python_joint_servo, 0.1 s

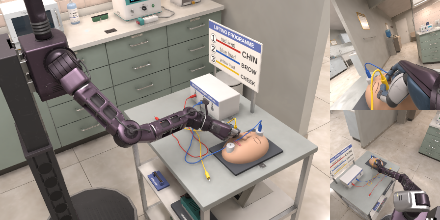R joints 23 40 -22 74 -23 -49 144, 606 -454 92, 87 -4 -49, 0 -100 8, 2, tips 16 28 90, 15 48 91, 6 38 53, -9 36 46, -18 35 42. Torso joints 733. Base. Camera -94 -1254 938, 36 74 -57, 87 -48 -8
arm.servo_j([0.394, 0.700, -0.375, 1.287, -0.393, -0.859, 2.518])
arm.gripper.move(0.002)
arm.move_thumb(0.016, 0.028, 0.090)
arm.move_index(0.015, 0.048, 0.091)
arm.move_middle(0.006, 0.038, 0.053)
arm.move_ring(-0.009, 0.036, 0.046)
arm.move_little(-0.018, 0.035, 0.042)
torso.move(0.733)
base.move(0.000, 0.000, 0.000)

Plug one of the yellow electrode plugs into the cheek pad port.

arm.servo_j([0.397, 0.677, -0.381, 1.249, -0.446, -0.839, 2.544])
arm.gripper.move(0.000)
arm.move_thumb(0.017, 0.045, 0.081)
arm.move_index(0.019, 0.033, 0.080)
arm.move_little(-0.018, 0.035, 0.043)
